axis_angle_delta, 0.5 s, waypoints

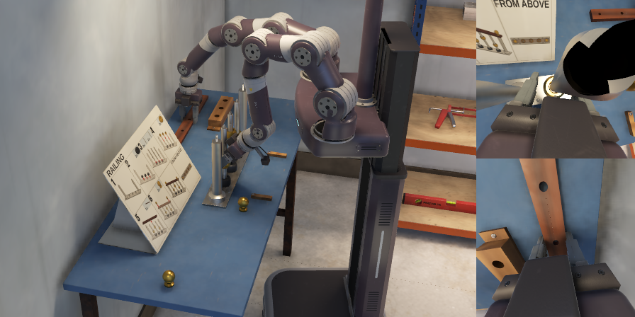R 519 -434 14, 1 1 -100, 97 -24 0, 40. L 386 -4 95, 56 -32 -76, -51 -86 -1, 66. Base. Camera 374 2028 1415, -2 -84 -54, -100 1 1

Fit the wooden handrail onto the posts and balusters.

right position: -1.3 3.0 5.4; rotation: 0.67 0.74 0.02 0.1; gripper: 2.9
left position: -3.1 2.0 5.8; rotation: 0.17 0.98 0.00 0.6
base: 0.0 0.0 0.0
